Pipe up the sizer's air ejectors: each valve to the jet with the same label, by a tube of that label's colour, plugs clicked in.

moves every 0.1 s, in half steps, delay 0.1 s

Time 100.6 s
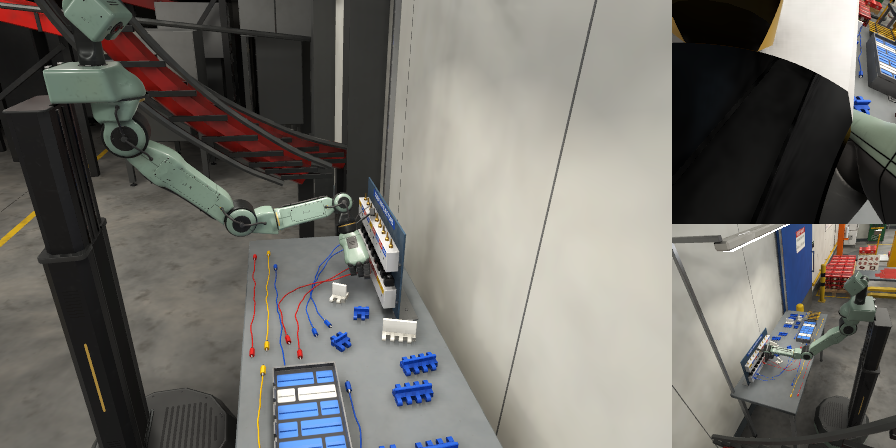C525 R526706586522595521512519403000t522542629i524567631m508553577r487551568e423650579

R522498506
R528498508
R528498508t505525485i505476483
R522500506
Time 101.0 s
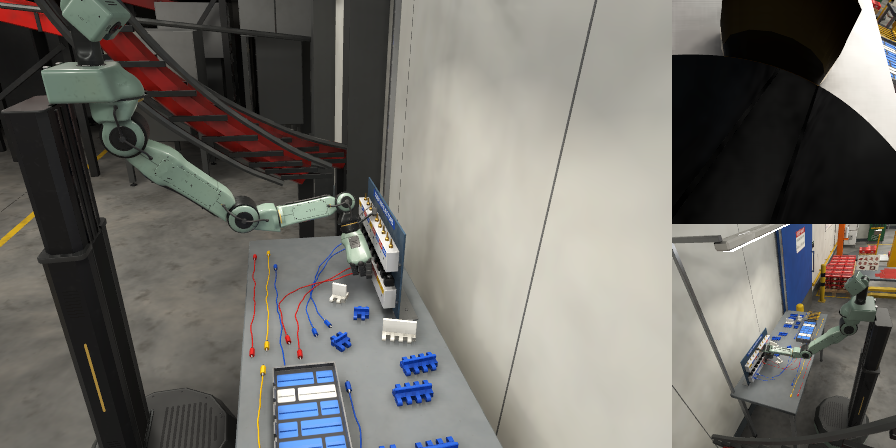C525 R528706587521595521512519403000t520543628i524568631m508554576r487552568e426647580

hold
R514498504500498492500
R508498502502498484500
R502498502504498478500
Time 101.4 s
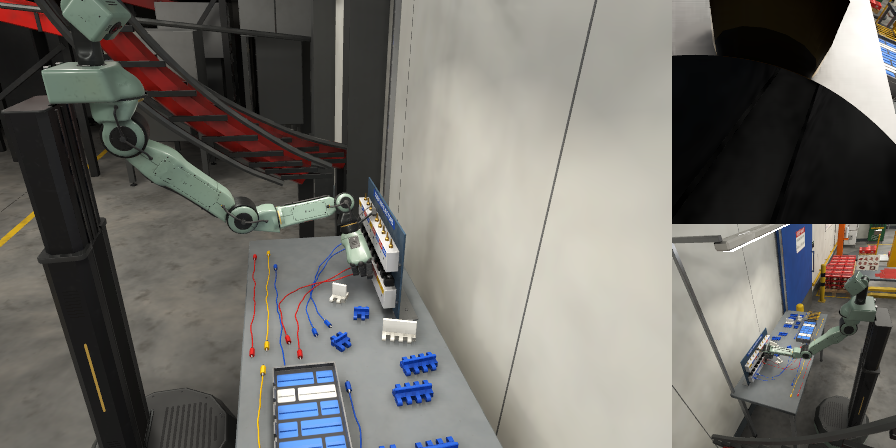C525 R528706587525594522512519403000t519543628i525568632m508554576r487552568e425648580

R500498502504498478500
R500498502502500486500
R502496502500500494500
hold
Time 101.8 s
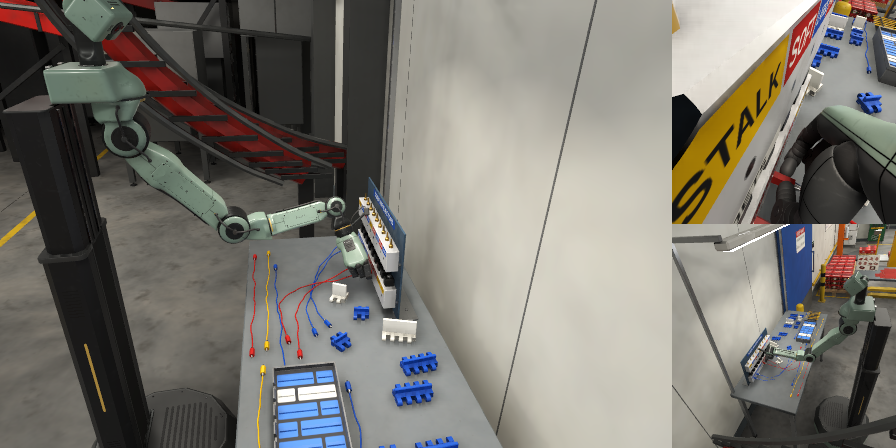C525 R528706587535591523515519403000t520544628i525568632m508554576r487552568e417655578

hold
R502496502t503513493i502486492
R500498500t499500500i500499500
Rt500499500i501500500
R496500500i500501500
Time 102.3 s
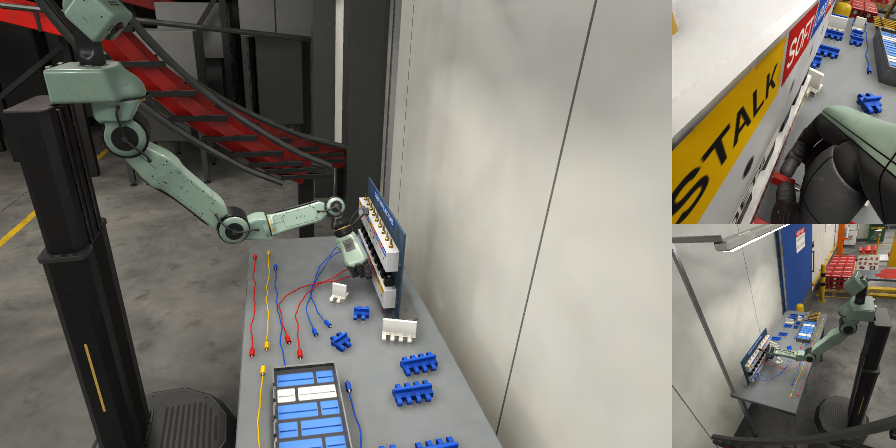C525 R528706587536590524515519403000t519543629i524568632m508554576r487552568e417656578

R484500500t500499500
R472492498t500498500i500501500
R462474497500498500500t500495500i500505499m500500501r500500501
R450460499500492502500t501492500i499510498m500499506r500498505
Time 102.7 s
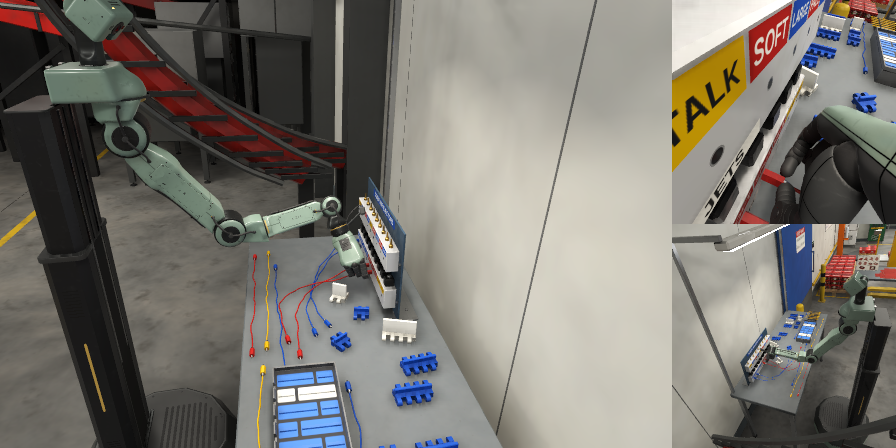C525 R524705586536590524515519403001t519541629i524570633m508554576r487552568e414658577

R436470515502472508500t502494500i499508498m500498509r500497508
R422490533502452512500t502497500i499504499m500498509r500497508
R409498543502438514500t502500500m500500507r500499506
R401498545502430512500i500499500m500501505r500500504
